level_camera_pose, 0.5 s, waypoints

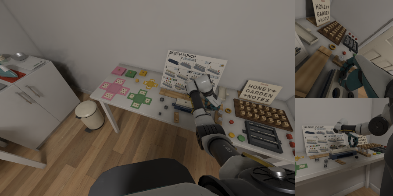R 413 635 446, 1 100 0, 90 -1 -43, 20, tips 14 29 124, 24 63 125, 6 64 125, -10 43 56, -22 42 51. Base. Camera 1517, 0 77 64, 100 0 0
R603659361501600500590499457020t500500500i500500500m500500500r500500500l500500500 B500500500

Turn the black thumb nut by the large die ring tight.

R603659362500600500600500506034t501494500i500508500m500508499r500498504l500499503
